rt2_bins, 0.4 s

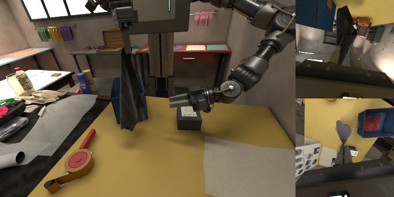R 497 -35 1254, 0 0 -100, -86 -50 0, 2. L 487 118 1038, 9 -97 -21, 100 9 -1, 30. Base. Camera 957 141 1366, -81 -22 -54, -20 98 -8

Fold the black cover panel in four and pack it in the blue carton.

0 128 128 128 128 128 103 255 125 119 127 128 128 152 184 128 128 128
